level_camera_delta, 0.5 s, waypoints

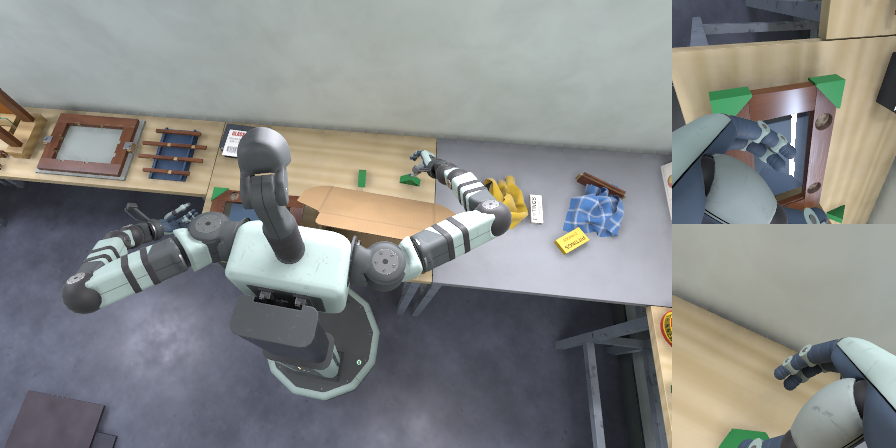R 215 1281 749, -49 86 10, 19 0 98, 55, tips 12 5 104, 20 73 106, 6 73 106, -9 34 56. L -515 1188 553, 74 1 68, 2 -100 -1, 44, tips 13 -11 104, 20 -68 105, 5 -68 105, -8 -34 55. Base. Camera 1397, -4 92 38, 100 4 0

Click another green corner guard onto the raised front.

R506595503500505500501t500500500i500500500r500500500 L500500500500500500500t500500500i500500500m500500500r500500500 B500500500
